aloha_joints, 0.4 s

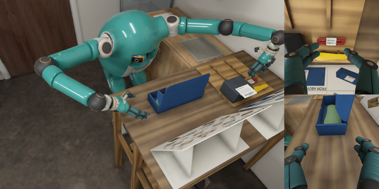R joints 59 102 -30 109 154 -59 14, 466 -226 916, 6 84 -53, 100 -7 0, 116, tips 0 -67 146, 12 66 147, -12 66 147. L joints 115 75 -59 51 86 -109 -94, 613 470 944, 0 0 -100, 12 99 0, 60, tips 0 39 146, 12 -38 147, -12 -37 147. Torso joints 330. Base. Camera 992 -602 1716, -54 40 -74, 53 84 7
[2.003, 1.309, -1.030, 0.885, 1.499, -1.895, -1.641, 0.48, 0.000, 0.039, 0.146, 0.012, -0.038, 0.147, -0.012, -0.037, 0.147, 1.038, 1.776, -0.520, 1.899, 2.691, -1.024, 0.247, 0.92, 0.000, -0.067, 0.146, 0.012, 0.066, 0.147, -0.012, 0.066, 0.147, 0.330, 0.000, 0.000, 0.000]

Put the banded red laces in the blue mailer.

[1.971, 1.318, -1.021, 0.913, 1.509, -1.871, -1.620, 0.61, 0.000, 0.051, 0.146, 0.012, -0.050, 0.147, -0.012, -0.051, 0.147, 1.038, 1.775, -0.520, 1.899, 2.689, -1.024, 0.248, 0.92, 0.000, -0.067, 0.146, 0.012, 0.066, 0.147, -0.012, 0.066, 0.147, 0.330, 0.000, 0.000, 0.000]
